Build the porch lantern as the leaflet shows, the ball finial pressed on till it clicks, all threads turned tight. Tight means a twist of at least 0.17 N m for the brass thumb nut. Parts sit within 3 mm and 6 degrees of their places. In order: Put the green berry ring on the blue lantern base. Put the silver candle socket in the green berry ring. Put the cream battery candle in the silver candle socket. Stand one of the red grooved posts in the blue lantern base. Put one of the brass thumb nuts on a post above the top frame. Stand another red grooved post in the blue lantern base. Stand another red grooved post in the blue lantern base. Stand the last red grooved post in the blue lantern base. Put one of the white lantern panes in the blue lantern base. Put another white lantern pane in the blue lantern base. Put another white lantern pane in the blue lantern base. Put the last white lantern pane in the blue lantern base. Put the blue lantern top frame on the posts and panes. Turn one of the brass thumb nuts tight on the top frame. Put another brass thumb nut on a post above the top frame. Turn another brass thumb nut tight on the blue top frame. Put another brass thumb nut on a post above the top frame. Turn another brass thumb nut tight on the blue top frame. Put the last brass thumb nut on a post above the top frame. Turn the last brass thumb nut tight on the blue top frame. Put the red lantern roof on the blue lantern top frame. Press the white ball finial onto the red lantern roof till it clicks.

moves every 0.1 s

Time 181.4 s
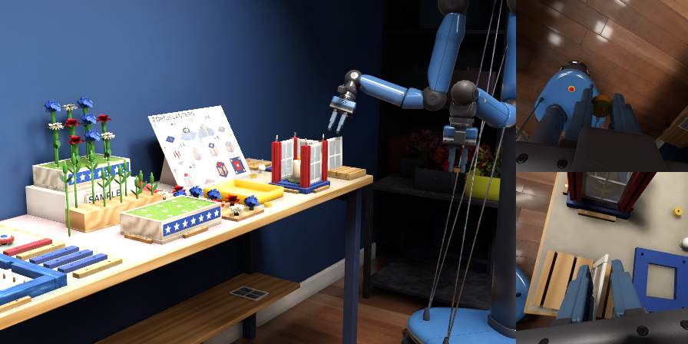C512 R575597930463582456409477535024e671565930 L651603763495600496405497530023e710565818

R507501510484525487500
R505500508487520490500
R503500505491513493500
R502500503495508495500
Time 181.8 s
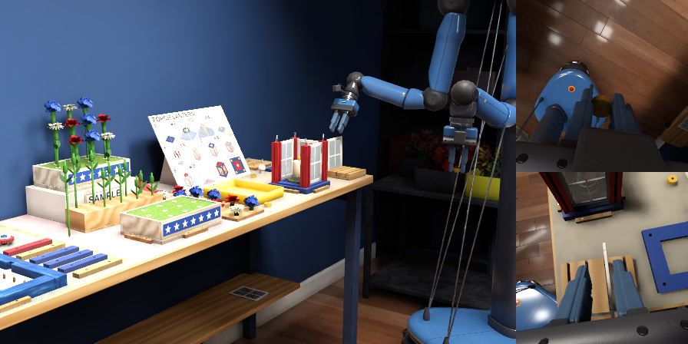C512 R577598933462579452420498560027e672565931 L651603763495600496405497530023e710565818

R501500502498504498500
hold
R500500500500500500500
hold
R500501500
R501507500
